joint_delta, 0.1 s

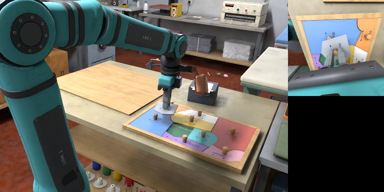R joints 18 -16 123 1 73 72, 462 -130 884, 1 1 -100, 100 -1 1, 14. Camera -429 -352 1322, 86 30 -41, 35 -94 5

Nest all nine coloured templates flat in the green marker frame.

R588484514489501490486
